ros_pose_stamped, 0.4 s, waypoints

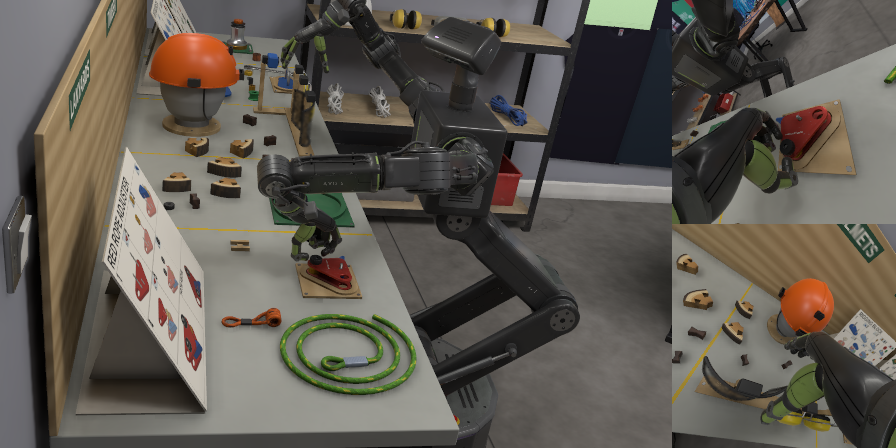R 396 -305 1080, 0 1 -100, 100 -9 0, 96, tips 15 -12 123, 21 106 124, 4 106 125, -13 107 122, -28 104 102. L 399 460 888, 1 -2 -100, 87 50 0, 18, tips 17 -24 106, 17 -70 108, 6 -43 73, -10 -40 64, -21 -40 57. Base. Camera 569 1849 1659, -13 -89 -44, -99 9 12
right_pose: {position: {x: 0.3959, y: -0.3047, z: 1.0798}, orientation: {x: -0.739, y: -0.674, z: -0.004, w: 0.002}}
right_gripper: {position: 0.0960}
right_thumb: {thumb_x: 0.0150, thumb_y: -0.0120, thumb_z: 0.1231}
right_index: {index_x: 0.0211, index_y: 0.1057, index_z: 0.1242}
right_middle: {middle_x: 0.0040, middle_y: 0.1063, middle_z: 0.1253}
right_ring: {ring_x: -0.0125, ring_y: 0.1067, ring_z: 0.1216}
right_little: {little_x: -0.0281, little_y: 0.1044, little_z: 0.1022}
left_pose: {position: {x: 0.3992, y: 0.4601, z: 0.8881}, orientation: {x: 0.501, y: 0.865, z: -0.006, w: 0.007}}
left_gripper: {position: 0.0176}
left_thumb: {thumb_x: 0.0173, thumb_y: -0.0242, thumb_z: 0.1062}
left_index: {index_x: 0.0169, index_y: -0.0704, index_z: 0.1075}
left_middle: {middle_x: 0.0064, middle_y: -0.0432, middle_z: 0.0730}
left_ring: {ring_x: -0.0097, ring_y: -0.0401, ring_z: 0.0644}
left_little: {little_x: -0.0215, little_y: -0.0404, little_z: 0.0566}
base: {forward: 0.0000, left: 0.0000, turn_left: 0.000}

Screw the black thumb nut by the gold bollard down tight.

right_pose: {position: {x: 0.3951, y: -0.3037, z: 1.0805}, orientation: {x: -0.739, y: -0.674, z: -0.004, w: 0.002}}
right_thumb: {thumb_x: 0.0149, thumb_y: -0.0120, thumb_z: 0.1231}
left_pose: {position: {x: 0.3985, y: 0.4653, z: 0.8884}, orientation: {x: 0.091, y: 0.996, z: -0.008, w: 0.003}}
left_gripper: {position: 0.0174}
left_thumb: {thumb_x: 0.0177, thumb_y: -0.0245, thumb_z: 0.1069}
left_index: {index_x: 0.0166, index_y: -0.0698, index_z: 0.1084}
left_middle: {middle_x: 0.0064, middle_y: -0.0434, middle_z: 0.0743}
left_ring: {ring_x: -0.0097, ring_y: -0.0400, ring_z: 0.0646}
left_little: {little_x: -0.0215, little_y: -0.0404, little_z: 0.0586}
base: {forward: 0.0002, left: 0.0003, turn_left: 0.000}
